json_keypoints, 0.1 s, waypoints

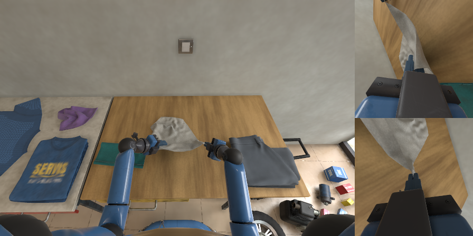R 516 -161 906, 64 26 -72, 76 -29 58, 2. L 521 73 906, 42 -62 -67, -39 54 -75, 6. Base. Head 0 52. Camera 106 0 1656, 62 0 -78, 0 -100 0
{"right": {"points": [438.9, -191.8, 992.2, 508.1, -157.4, 899.7, 524.6, -163.7, 912.3]}, "left": {"points": [470.4, 146.8, 986.0, 515.9, 80.0, 896.2, 526.0, 65.7, 915.9]}, "base": [0.0, 0.0, 0.000], "head": [-0.001, 0.902]}

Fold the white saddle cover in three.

{"right": {"points": [390.2, -191.2, 966.1, 460.0, -157.0, 874.1, 475.5, -162.9, 885.9]}, "left": {"points": [421.6, 147.0, 959.6, 467.8, 79.1, 871.4, 476.5, 66.9, 888.2]}, "base": [0.0, -0.1, 0.000], "head": [-0.003, 0.903]}
